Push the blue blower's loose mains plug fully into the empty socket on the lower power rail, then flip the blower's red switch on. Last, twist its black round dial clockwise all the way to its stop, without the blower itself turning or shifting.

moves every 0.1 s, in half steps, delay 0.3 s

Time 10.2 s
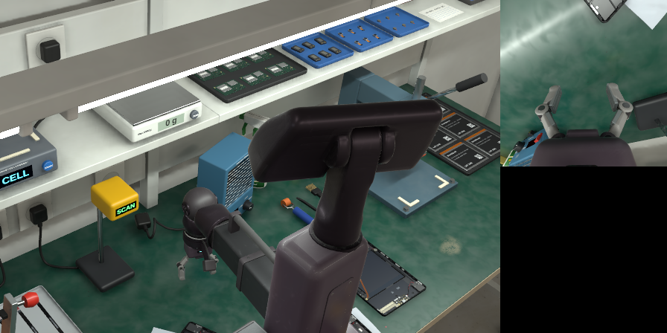C537 R491796543503600492406500465061e504748526

R499500503
R493500513
R484500526
R471500544
R460500561500498500500
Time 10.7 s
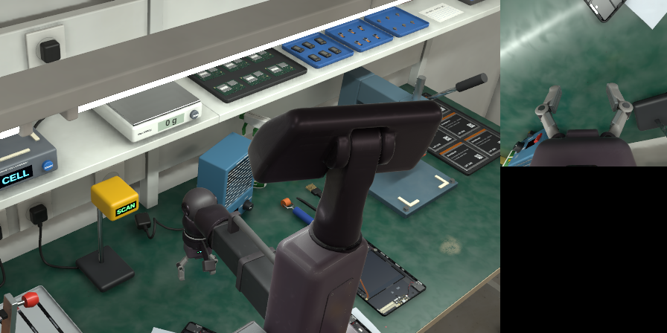C537 R491796543503600492406500465061e504748527

R452500572
R450500577500498500500
R450500577
R450500577
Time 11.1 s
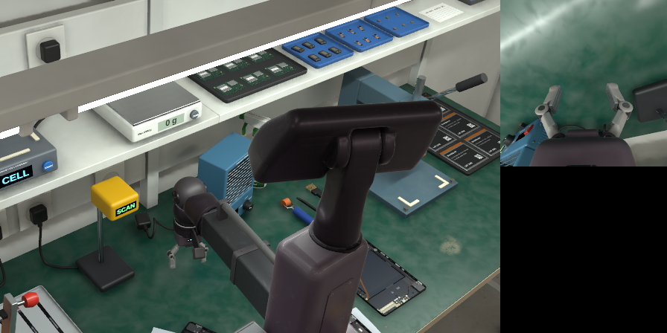C537 R482796556503600492407500464061e496748540

R450500577500498500500
R450500577
R449500576
R451500575
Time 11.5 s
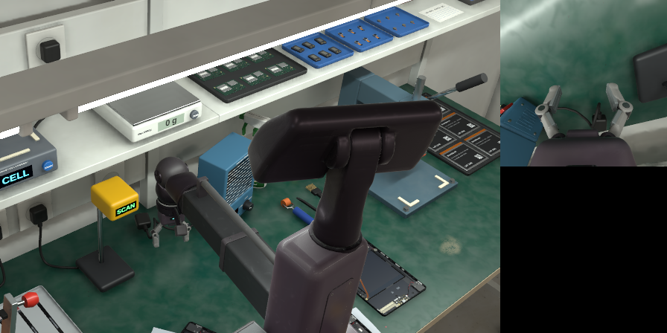C537 R471796573503600492407500463061e484748557

R452500574500498500500
R456500568
R466500551
R479500533
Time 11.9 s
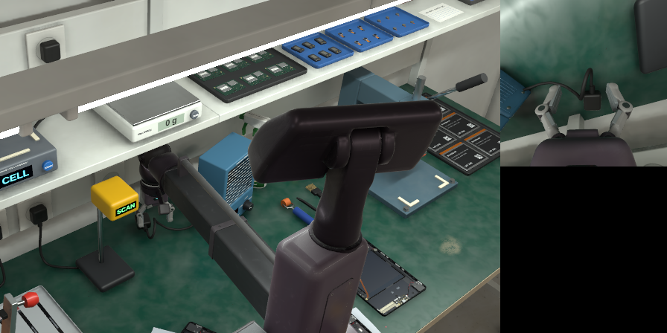C537 R462796587503600492407500463061e476748569

R490500516
hold
hold
hold
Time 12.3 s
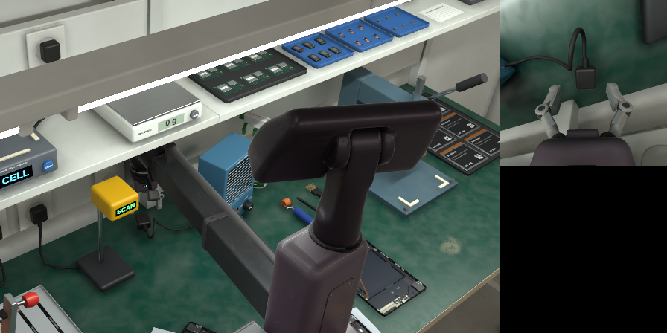C537 R455796597504600492407500462061e468748582

hold
R500510500e502510499
R500526500e502526499
R500542500e502538499
R500546500e502544499
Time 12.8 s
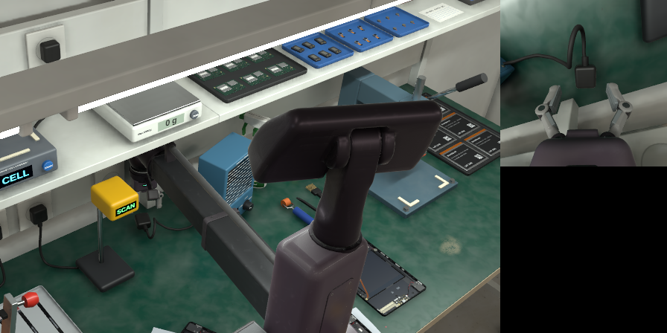C537 R455796597504600492407500462060e468748581

R500538500e502538499
R500522500e502522499
hold
hold
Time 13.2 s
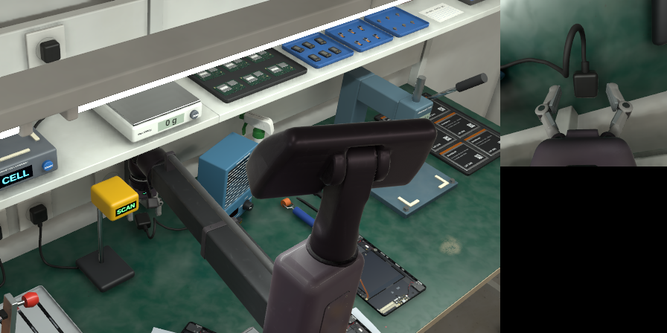C537 R455805597503600492407500462060e468757581

hold
hold
R500500500500500500460
R500500500500500500460
